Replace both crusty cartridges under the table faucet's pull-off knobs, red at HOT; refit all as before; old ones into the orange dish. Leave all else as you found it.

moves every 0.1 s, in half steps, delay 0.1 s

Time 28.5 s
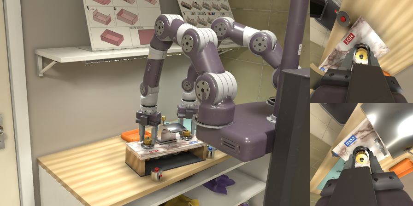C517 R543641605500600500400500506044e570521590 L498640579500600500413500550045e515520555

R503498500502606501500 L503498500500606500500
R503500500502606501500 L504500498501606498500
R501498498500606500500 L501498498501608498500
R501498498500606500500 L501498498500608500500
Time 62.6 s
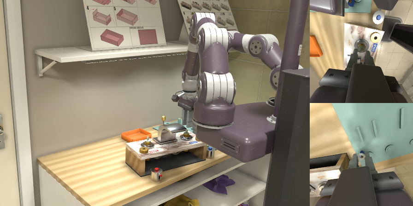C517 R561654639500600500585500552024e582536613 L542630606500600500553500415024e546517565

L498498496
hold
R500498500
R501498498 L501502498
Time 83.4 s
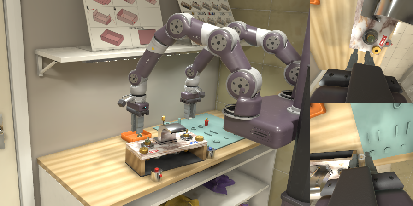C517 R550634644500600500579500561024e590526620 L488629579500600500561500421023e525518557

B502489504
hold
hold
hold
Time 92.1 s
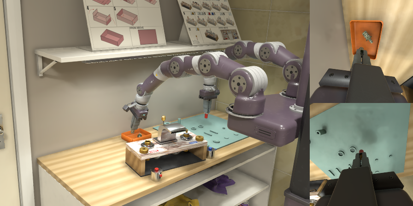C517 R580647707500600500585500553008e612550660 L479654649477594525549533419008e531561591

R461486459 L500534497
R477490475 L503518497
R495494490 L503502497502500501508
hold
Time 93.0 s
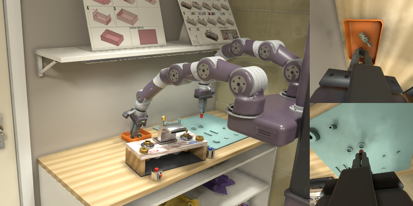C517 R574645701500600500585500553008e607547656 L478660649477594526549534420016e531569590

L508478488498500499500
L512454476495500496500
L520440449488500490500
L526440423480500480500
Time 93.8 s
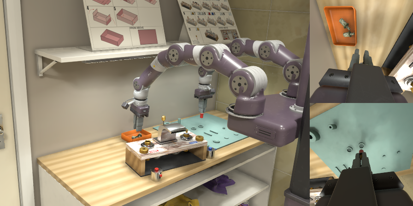C517 R574645701500600500585500553008e607547656 L485645627495600507553508416016e529548585

L510490467489500491500
hold
hold
hold
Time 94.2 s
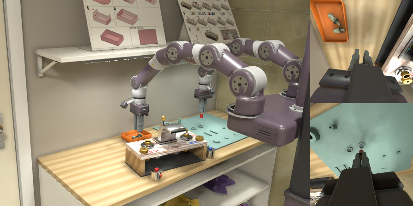C517 R573645701500600500585500553008e607547656 L486644622500600500553500415016e528546584

B500504500
B500515500
B500531500
B500544500
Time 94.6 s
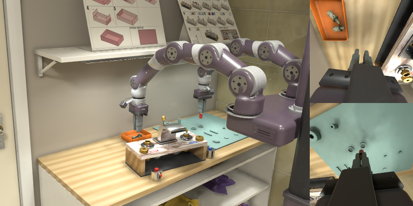C517 R571645699499600499585501553008e605547654 L484644620500600500553500415016e526546582

B500552500
B500553500
B500548500
B501537500
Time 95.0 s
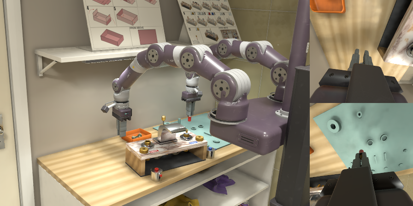C517 R553645682500600500585500553008e589547640 L465645603501600500553500415016e510546568

B501522500
hold
hold
hold
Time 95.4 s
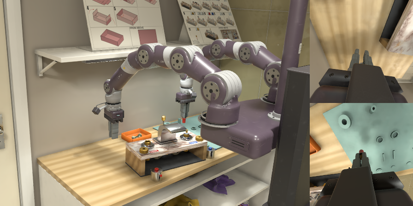C517 R547645678500600500585500553008e581547633 L460644599500600500553500415016e502546561

hold
hold
hold
hold
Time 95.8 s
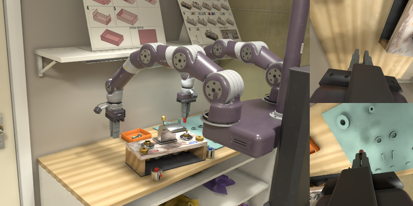C517 R548645678500600500585500553008e581547633 L460644599500600500553500415016e502546561

hold
hold
hold
R490492478 L502488476
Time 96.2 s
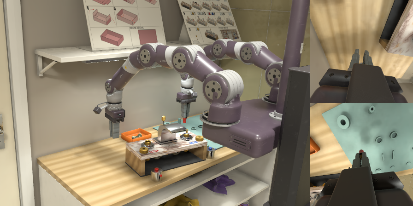C517 R548645678500600500585500553008e581547633 L460644599500600500553500415016e502546561

R477486456 L500476450
R468478436 L501464425
R460474421 L503456408
R455470414 L502452402
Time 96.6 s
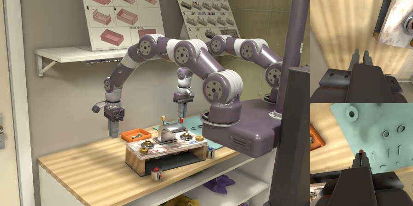C517 R542642668500600500585500553008e578542629 L460639587500600501553500415016e501538556

R455472414 L502454405498500499534
R456474416 L502462420
R455474417 L502470442
R455474417 L500482469
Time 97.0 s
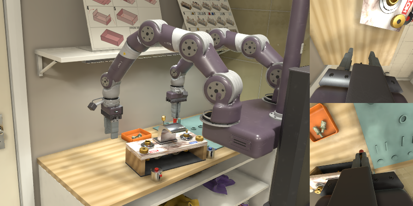C517 R531636649500600501585500553008e572534618 L460630569500600501553500415050e502524544

R455474417 L501494490499502502500
R455474417
R455474417
R456472416 L503496500
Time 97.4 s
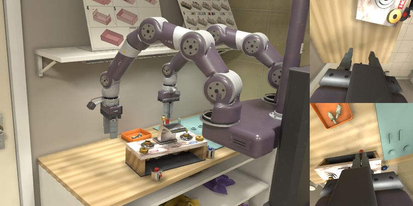C517 R521631631500600501585500553008e567529607 L460629566500600500552500415050e502522542

R456472416
R456474416
R456476416
R458484414
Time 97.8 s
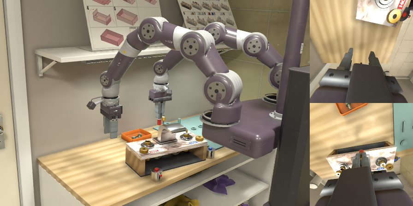C517 R510625613500600501585500553008e563527595 L460629566500600500552500415050e502522542

R462492412
R466500410
R473508411
R479512419
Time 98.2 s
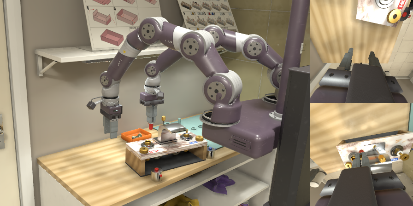C517 R501625594500600501585499553008e559529585 L460629566500600500552500415050e502522542

R486514433
R493512459
R499508486
hold
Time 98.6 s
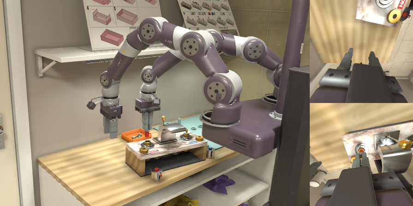C517 R498628581500600501585500553008e556533577 L460629566500600500552500415050e502522542

hold
hold
hold
hold
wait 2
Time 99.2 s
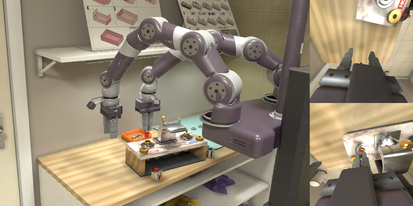C517 R498628582500600500585500553008e556533577 L460629566500600500552500415050e502522542

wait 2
R508504491
R513510485
R512514489
R505514497
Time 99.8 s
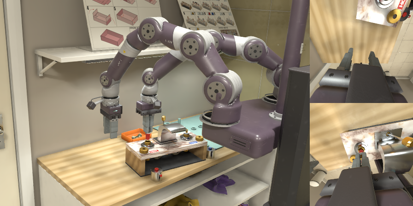C517 R499630580500600500585500553008e556533576 L460629566500600500552500415050e502522542

R503514500
R503512500
R503508500
hold
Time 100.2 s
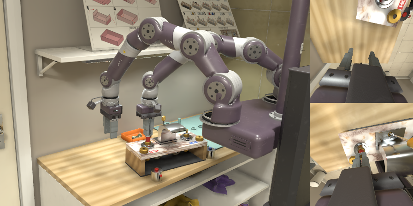C517 R499633580500600500585500553008e555535576 L460629566500600500552500415050e502522542

hold
hold
hold
R504510501
R504520501
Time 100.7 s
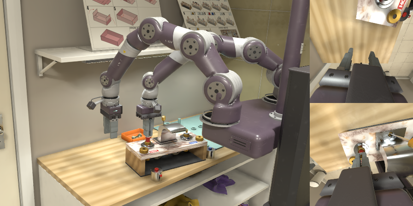C517 R499633579500600500585500553008e555535576 L460629566500600500552500415050e502522542

R503522500
R503518500
hold
hold
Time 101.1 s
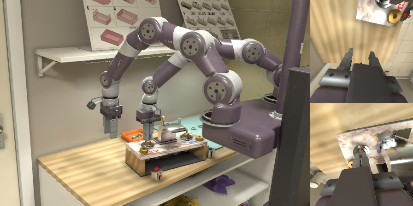C517 R499638580500600500585500553008e554539576 L460629566500600500552500415050e502522542

R503500500500500500509
hold
hold
hold
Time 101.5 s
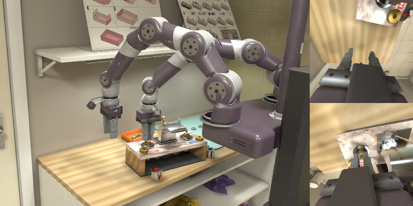C517 R499638580500600500585500553017e554539576 L460629566500600500552500415050e502522542

R503494500
R503482500
R506464500500498500500 L507498501500496500500
R509438502500490500500 L527500499500484500500
R516420506500480500500 L551500496500470500500
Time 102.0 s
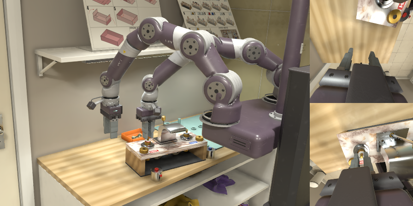C517 R499635580500600500584500554017e555536576 L460629566500600500553500415050e502522542

R536418513500474500500 L578500495500452500500
R558428521500472500500 L598502496500438500500
R576446528500472500500 L606504496498434499500
R588466533501472498533 L602504495498434499500
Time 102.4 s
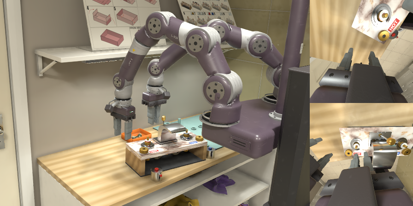C517 R506618582499600500574500568017e563521577 L476630565500600501579501438050e510516543

R592484537501472498500 L583502495500446500500
R594498538500472497500 L562502495498462499500
R592510537500472497500 L534500497498478499500
R592520537501472498500
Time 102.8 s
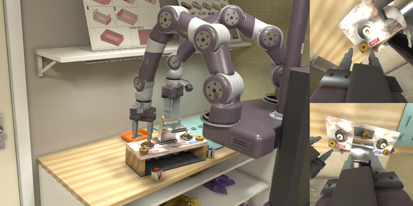C517 R526614590499600500558500582050e575509581 L494631564500600500597500475050e518512544

R591530535501472498500
R589538534501474498500
R583546532500474500500 L503498500
R576550528500474500500
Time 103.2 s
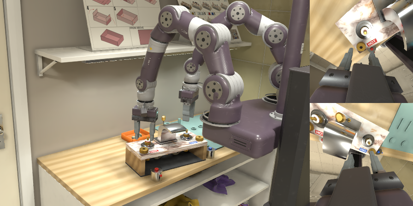C517 R545621597500600500540500592050e582506586 L495631564500600500598500478050e518512544

R558548521501478498500
R536538513501484498500
R519522506501492498500
hold
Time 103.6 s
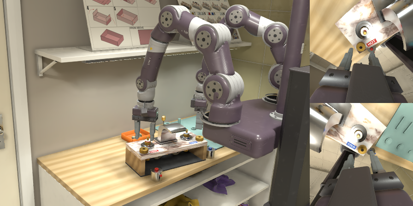C517 R557631602500600500524500597050e582510591 L495631565500600500598500478050e518512544

hold
R501498498500500500500
hold
hold
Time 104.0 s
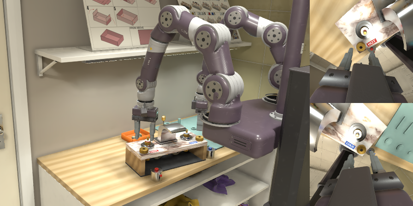C517 R558632602500600500523500597050e582510592 L495631564500600500598500478050e518512544

R503514500 L502516501
R502534501 L502534501
R500548500 L500548500
R500554500 L501552498502502501500
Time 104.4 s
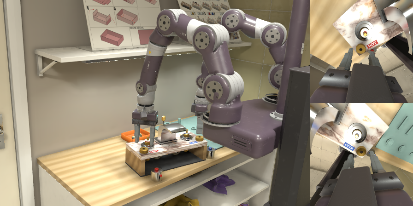C517 R558637602500600500523500597050e579513593 L495636565500600500598500478050e517515546

R501544498 L503542497
R504528498 L504526498
L504512498
hold
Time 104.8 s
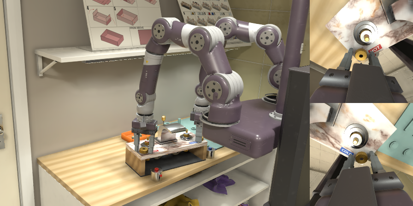C517 R557646602500600500523500597050e574521594 L495645565500600500597500477050e513522549

R503498500
R503500500500500500460 L502498501500500500460
R501500498500500500460 L502498501500500500460
R501498498500500500460 L501498498500500500466
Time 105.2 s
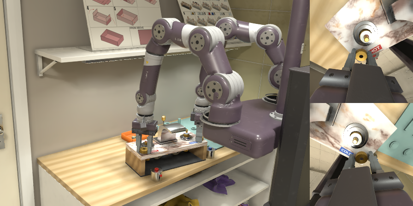C517 R558646602500600500523500597035e574521595 L495645565500600500597500477034e513523549

R501498498502500501490
R503498500502500501490
R503498500500500500490
L503498500
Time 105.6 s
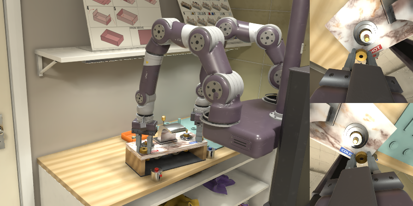C517 R558646602500600500523500597035e574521594 L495645565500600500597500477034e513523549

hold
hold
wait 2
R501486498500496500500 L503486500500496500500
R501476498500488500500 L503476500500488500500
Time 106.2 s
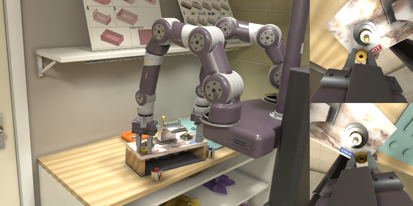C517 R558645602500600500523500597035e574521594 L495645565500600500597500477034e513523549

R503474500500462500500 L501474498500458500500
R503474500499432502500 L501478498500424500500
R500474500500414500500 L502478501500404500500
R500476500500406500500 L502478501499398502500
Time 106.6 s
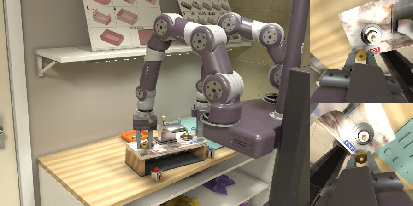C517 R558640602500600500486500599035e577517594 L495640565500600501598500519034e514519547

R497476500500404500500 L502480501497396500500
R494476500500406500500 L504480501500396500500
R493476499500406500500 L504480501500396500500
R491478498500404500500 L505480504500396500500
